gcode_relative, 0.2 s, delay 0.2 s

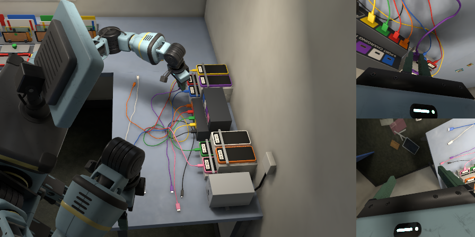R 420 -248 382, 0 0 -100, 0 100 0, 110. L 532 475 146, 20 16 -97, -60 80 1, 15. Base. Camera 523 -656 1184, 0 67 -74, 100 7 7

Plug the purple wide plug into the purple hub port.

T2 G91 G1 X26.0 Y-37.3 Z-7.1 A0.1 B0.2 C-8.4 S0.2
